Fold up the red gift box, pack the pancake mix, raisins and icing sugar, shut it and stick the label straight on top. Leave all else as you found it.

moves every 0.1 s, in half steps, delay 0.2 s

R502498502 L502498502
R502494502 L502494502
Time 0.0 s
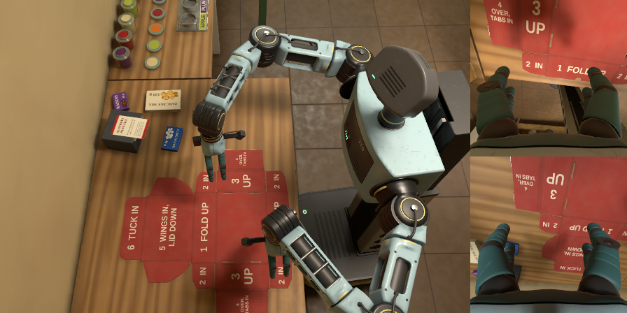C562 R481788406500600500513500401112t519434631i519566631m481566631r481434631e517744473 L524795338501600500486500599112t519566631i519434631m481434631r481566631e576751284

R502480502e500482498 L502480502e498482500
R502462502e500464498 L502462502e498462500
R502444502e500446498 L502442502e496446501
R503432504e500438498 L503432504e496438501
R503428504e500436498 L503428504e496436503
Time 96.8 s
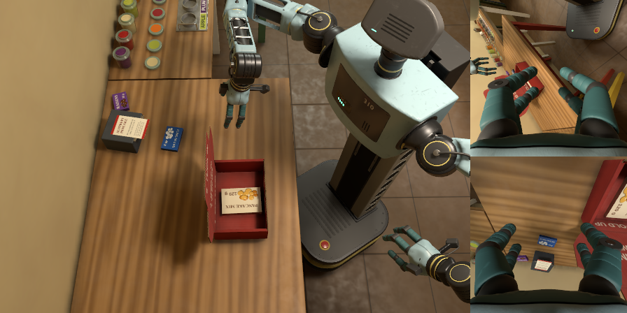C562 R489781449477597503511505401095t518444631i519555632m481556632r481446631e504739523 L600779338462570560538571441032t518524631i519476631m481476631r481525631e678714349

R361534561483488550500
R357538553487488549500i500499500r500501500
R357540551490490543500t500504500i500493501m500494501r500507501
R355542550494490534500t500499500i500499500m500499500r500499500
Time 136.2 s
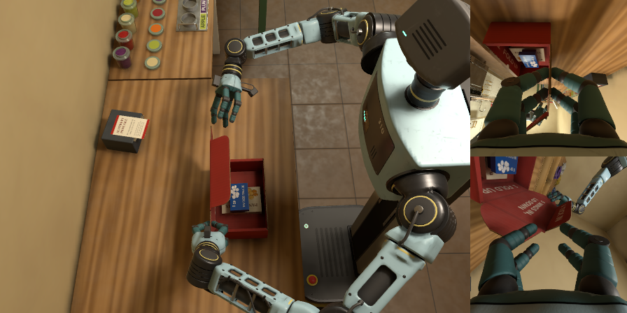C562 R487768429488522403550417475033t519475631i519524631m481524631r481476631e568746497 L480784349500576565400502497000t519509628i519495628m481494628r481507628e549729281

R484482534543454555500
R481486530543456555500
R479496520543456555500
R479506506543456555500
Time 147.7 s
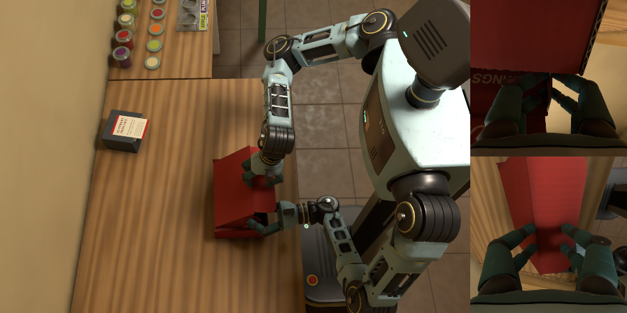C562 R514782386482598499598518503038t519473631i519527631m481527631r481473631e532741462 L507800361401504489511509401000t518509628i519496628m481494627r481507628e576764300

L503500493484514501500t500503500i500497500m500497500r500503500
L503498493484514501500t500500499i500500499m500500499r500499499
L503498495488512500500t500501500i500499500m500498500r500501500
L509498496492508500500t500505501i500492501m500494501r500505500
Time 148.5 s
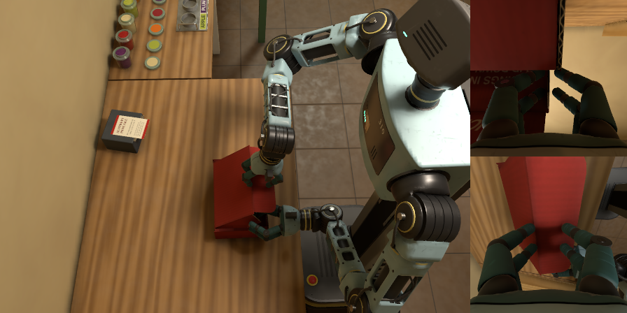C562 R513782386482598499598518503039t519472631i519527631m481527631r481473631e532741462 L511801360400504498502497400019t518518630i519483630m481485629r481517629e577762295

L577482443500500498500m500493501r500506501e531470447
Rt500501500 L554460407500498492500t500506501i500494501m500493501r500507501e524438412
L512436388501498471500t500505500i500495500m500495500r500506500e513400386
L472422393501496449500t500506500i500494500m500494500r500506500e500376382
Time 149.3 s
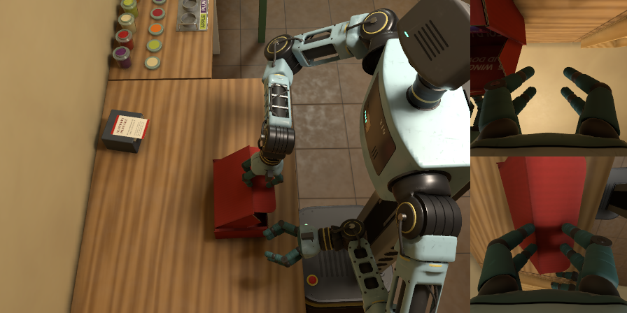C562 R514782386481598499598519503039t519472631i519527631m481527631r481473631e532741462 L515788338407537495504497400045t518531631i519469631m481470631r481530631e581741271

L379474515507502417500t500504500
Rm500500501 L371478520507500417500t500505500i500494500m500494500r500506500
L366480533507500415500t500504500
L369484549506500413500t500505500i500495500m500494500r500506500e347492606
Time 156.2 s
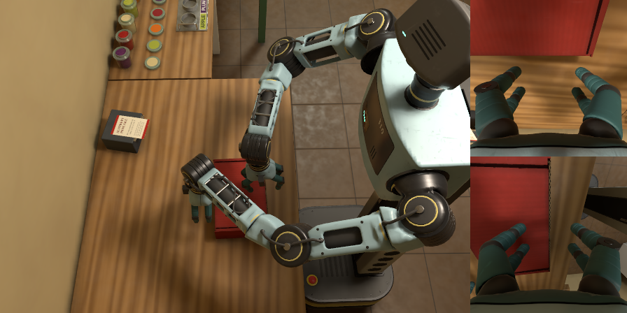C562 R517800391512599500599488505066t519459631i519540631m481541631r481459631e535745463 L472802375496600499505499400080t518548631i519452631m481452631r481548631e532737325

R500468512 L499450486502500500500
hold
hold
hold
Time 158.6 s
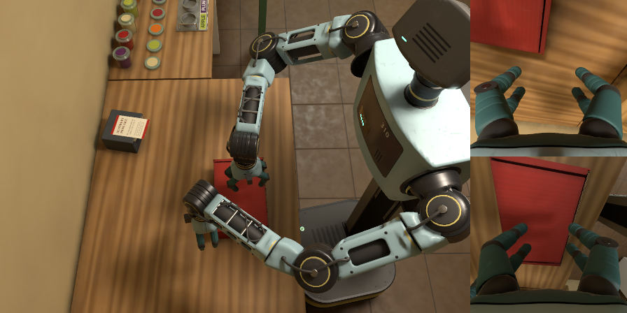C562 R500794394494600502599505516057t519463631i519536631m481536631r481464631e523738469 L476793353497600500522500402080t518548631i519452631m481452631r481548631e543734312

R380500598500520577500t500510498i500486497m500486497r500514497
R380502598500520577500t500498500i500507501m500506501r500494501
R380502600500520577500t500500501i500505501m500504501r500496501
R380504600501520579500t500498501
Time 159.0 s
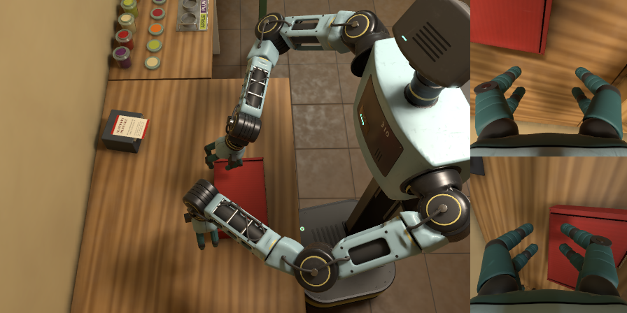C562 R482794408460591504591540506038t519471631i519524630m481525630r481475630e527736479 L476792353497600500522500402080t518548631i519452631m481452631r481548631e543734312

R380504598501520579500i500501501m500501501r500499501
R378506596500518575500t500505499i500491499m500491499r500509499
R377510592500516567500t500503500i500497500m500498500r500502500
R377528584501510547500t500507499i500490498m500490498r500510498
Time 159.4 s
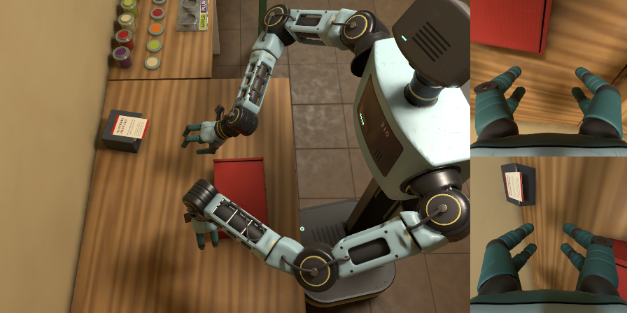C562 R458795426423563511563577496041t519471631i519528631m481528631r481472631e533737485 L476792353497600500522500402080t518548631i519452631m481452631r481548631e543734312

R385542568t500500501i500502500m500502500r500498500
R417538546i500503501
R456524525
Rt500499500
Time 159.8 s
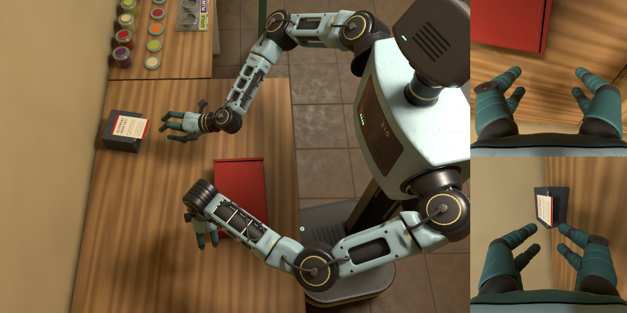C562 R438799439411543516542590493031t519475631i519523630m481522630r481478630e532740481 L476793353497600499522500402080t518548631i519452631m481452631r481548631e543734312

hold
hold
hold
hold
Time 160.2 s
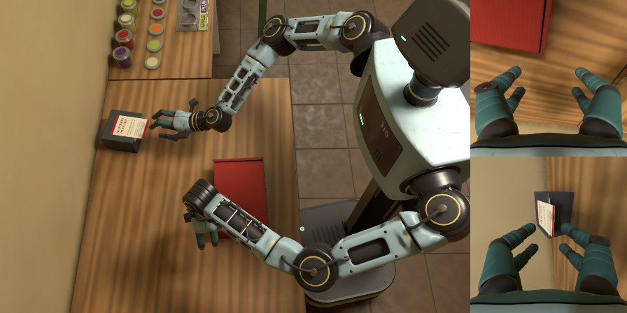C562 R434801442411542516542591493036t519474631i519526631m481525631r481475631e531741480 L476793353497600500522500402080t518548631i519452631m481452631r481548631e543734312

R501498496
hold
hold
hold
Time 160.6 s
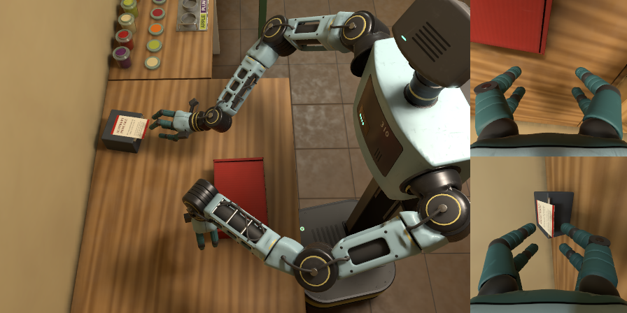C562 R434801441411542516542591493036t519474631i519526631m481525631r481474631e531741480 L476793353497600500522500402080t518548631i519452631m481452631r481548631e543734312

R488514502 L513500502500510500500i500501500m500501500r500499500
R473530507t500504500i500497500m500497501r500503501 L521504506500524500500t500496500i500506500m500506500r500493500
R461540511t500504499i500494499m500496500r500504500 L528506507500546498500t500495500i500505500m500505500r500495500
R457538512t500505500i500495500m500496500r500504500 L528504507500564498500t500495500i500505500m500505500r500495500
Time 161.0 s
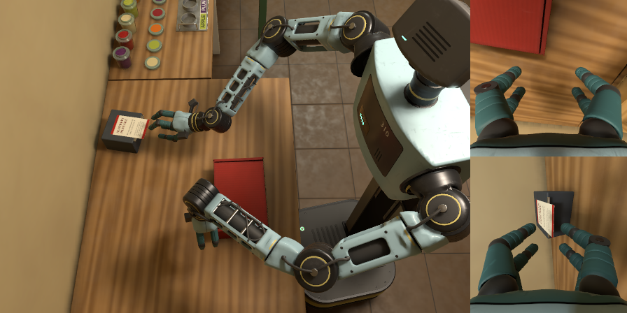C562 R433802441411542516542591493036t519474631i519526631m481525631r481474631e531741479 L476793353497600500519500402079t518547631i519452631m481453631r481547631e543734312

R454528513t500501500i500499500m500499500r500501500 L526504507498576498500t500499500i500502500m500502500r500498500
R453516511t500504500i500495499m500494499r500506499 L523504506498582498500t500495500i500507500m500508500r500492500
R465506509t500505500i500495500m500495500r500504500 L524504508498582498500i500505500m500504500r500496500
Rr500504500 L524502508499584496500i500505500m500505500r500495500
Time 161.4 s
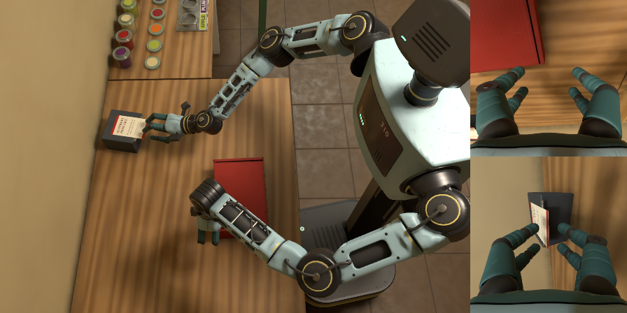C562 R425809444411542516542591493026t519479631i519521631m481521631r481479631e528744470 L481794355497600500480499402068t518542631i519458631m481459631r481541631e544735309

Rt500505500i500496500m500496500r500504500 L526504507497584496500t500497500i500503500r500498500
Rt500505500i500496500m500496500r500504500 L525502505497584496500t500497500i500505500m500505500r500495500
Rt500505500i500496500m500496500r500504500 L526504507497584496500t500496500i500504500m500503500r500497500
Rt500505500i500496500m500496500r500504500 L524504508500584498500i500505500m500505500r500495500
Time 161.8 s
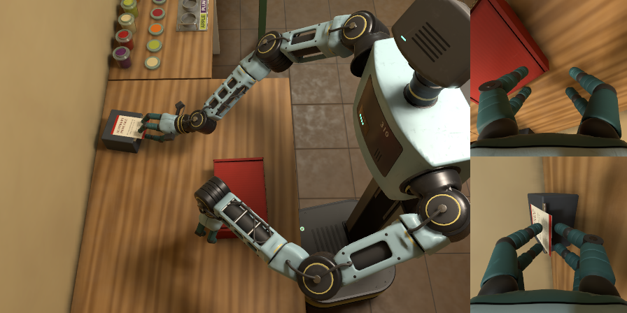C562 R422809444411542516542591493014t519485631i519515631m481516631r481484631e527744468 L484794356498600500438499422058t518537631i519463631m481464631r481536631e545734307

Rt500505500i500496500m500496500r500504500 L524504508500584498500t500496500m500503500r500497500
Rt500505500i500496500m500496500r500504500 L523504506500584498500i500505500m500505500r500495500
Rt500505500i500496500m500496500r500504500 L523502506498584498500t500496500m500503500r500497500
Rt500504500i500496500m500496500r500504500 L523504506497580496500i500505499m500505499r500495499
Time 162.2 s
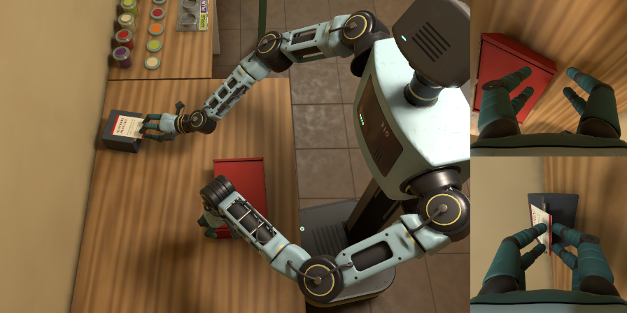C562 R422809444411542516542591493003t519492631i519511631m481511631r481488631e527744468 L488795358499600501409499458049t518533631i519468631m481468631r481532631e545734306

R502488498t500501500i500495500m500496500r500504500 L528504509500560498500t500496500i500505500m500505500r500496500
R498478498m500496501r500504501 L530506511500538498500t500499500i500502500m500502500r500498500
R496460499i500499499m500500501r500504500 L526504507t500495499i500507499m500507499r500493499
R496440499t500505498i500497498m500497498r500503498 Lt500498500i500502500m500502500r500498500
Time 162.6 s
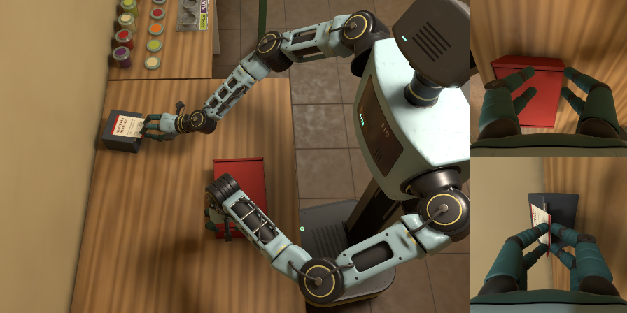C562 R422808444411542516542591493000t519493632i519508631m481508631r481492631e527744469 L491796359500600500400500494040t518529631i519473631m481473631r481527631e545733305

R503408495500498500500t500508497i500492496m500492495r500507496 Lt500495499i500507499m500507499r500493499
R518384486t500510496i500486494m500487493r500511494e499448561 Lt500499501i500498501m500498501r500502501
R553390466500496500500t500508496i500486493 Le496492501
R587420445500492500500m500489495
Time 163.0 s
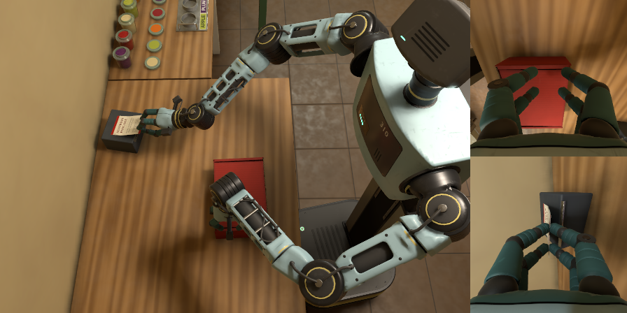C562 R422796443411542515542591493000t519496631i519508631m481506630r481494630e527738476 L493796360500600500400500497031t518525631i519477631m481477630r481523630e546734304

R614456426500490500500 Li500498500
R627482417500490502500
R632494412500490502500
R634500410500490502500
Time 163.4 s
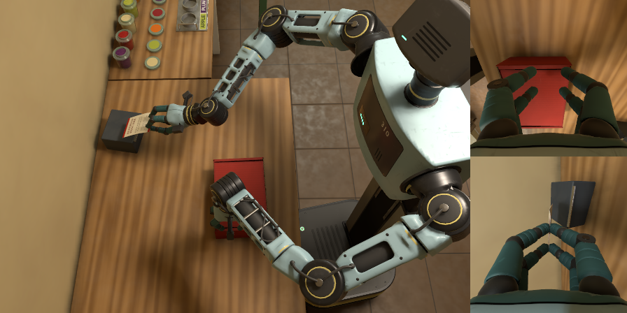C562 R437786434410543511542591495000t519496630i519507631m481506630r481494630e530735484 L493796360500600500400500497036t518526632i519474631m481474631r481526631e545733304

R636500410500488500500
R636502410500488500500
R636502412500488500500
R636502412500490500500
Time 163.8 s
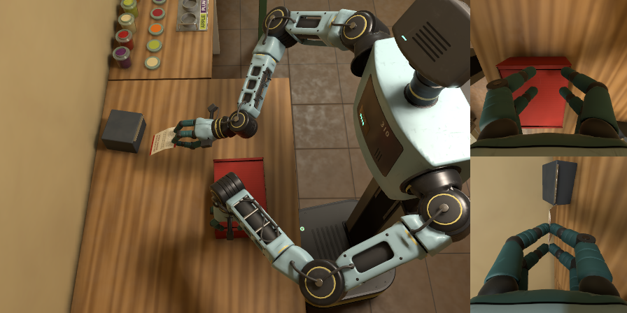C562 R458786420410542506542591497000t519496630i519507631m481506630r481494630e533738484 L493796360500600500400500497036t518526632i519474631m481474631r481526631e545733304

R636502410500490500500
R636502410500490500500e503546451
R634502410500490500500e503550440
R636502410500492500500e505554430
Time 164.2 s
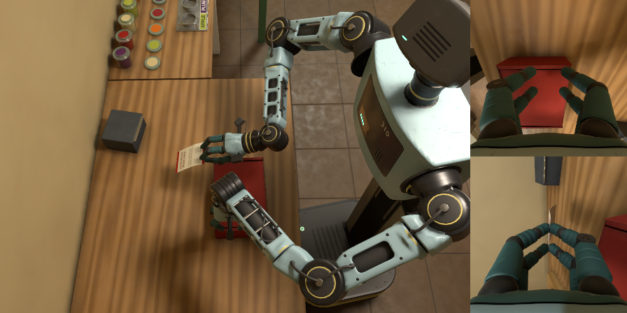C562 R479786406409542501542591500000t519496630i519507631m481506630r481494630e535745479 L493796360500600500400500497036t518526632i519474631m481474631r481526631e545733304

R636502410
R629502415
R594500438
hold
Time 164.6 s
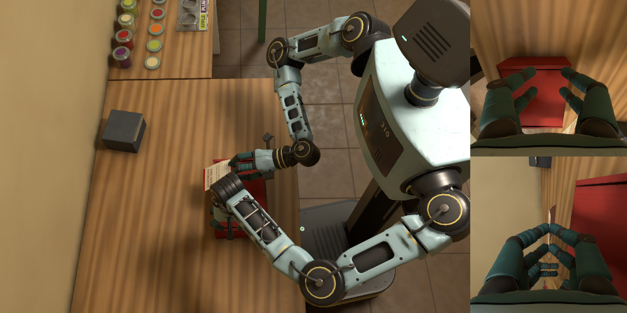C562 R500787392410542498542591502000t519496630i519507631m481506630r481494630e536754467 L493796360500600500400500497036t518526632i519474631m481474631r481526631e545733304

R522500486i500486493m500490495
hold
hold
hold
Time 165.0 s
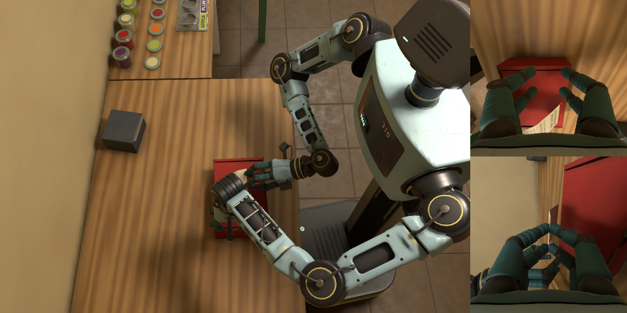C562 R507787387409542498542591502000t519496630i519507631m481506630r481494630e538757462 L493796359500600500400500497036t518526632i519474631m481474631r481526631e545733304

hold
hold
R502498502
R503498504
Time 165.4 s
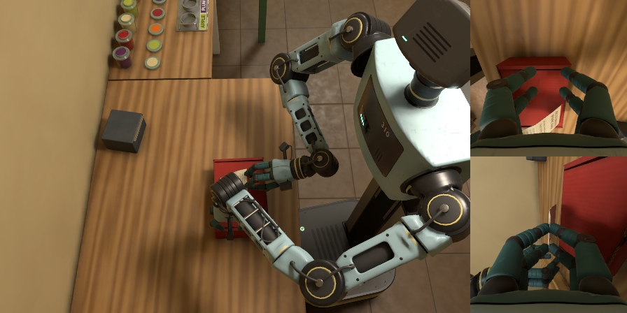C562 R507787387410542497542591502000t519496630i519507631m481506630r481494630e538757462 L493796360500600500400500497036t518526632i519474631m481474631r481526631e545733304

hold
Rm500491496
hold
hold
R502516500500498500500
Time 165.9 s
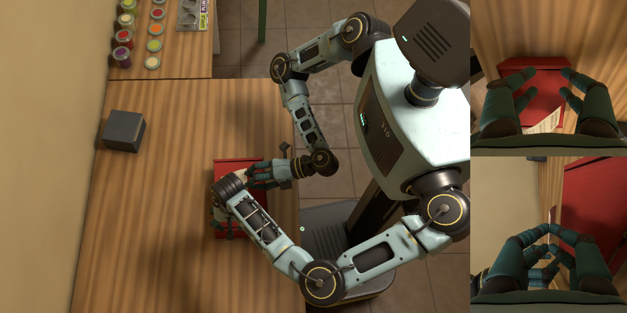C562 R507787388410542497542591502000t519496630i519507631m481506630r481494630e538757462 L493796360500600500400500497036t518526632i519474631m481474631r481526631e545733304

R504532501
R509544502499498496500
R513546502500498490500 L501500508
R516546501499498484500 L495502538
R518544501500498480500 L489504573
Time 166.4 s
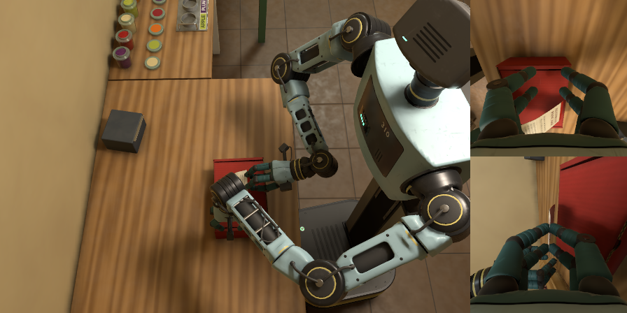C562 R507792388410543497543590502000t519496630i519507631m481506630r481494630e539758463 L493796360500600500400500497036t518526632i519474631m481474631r481526631e545733304

R519544503501500473500 L485506603
R517542505501500471500 L483510615500498500500
R515530503500500478500 L485524617
L490536608500498502500
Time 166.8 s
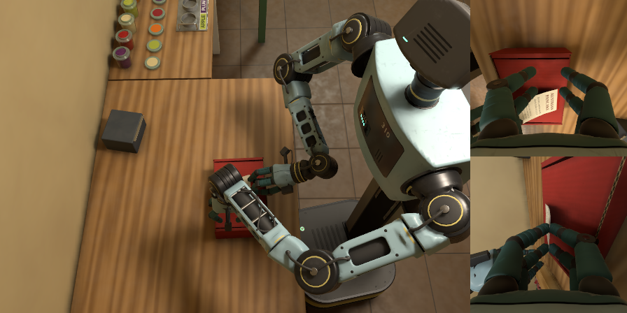C562 R510799388416553496553585502000t519496630i519507631m481506630r481494630e541759464 L491797370501600500400501497036t518526632i519474631m481474631r481526631e541733316

R506504499501500494500 L496546576
L501546540
L503544514
L502536502
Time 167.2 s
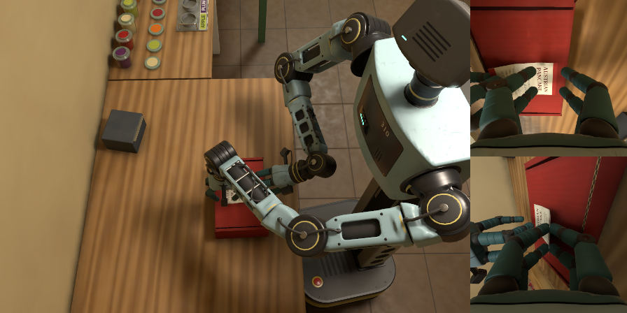C562 R511802388420560496560580502000t519496630i519507631m481506630r481494630e541759464 L489803386501600500400501496036t518526632i519474631m481474631r481526631e541735332

Rt500508496i500485492r500509495 L504526499
hold
Lt500500499
L502518498
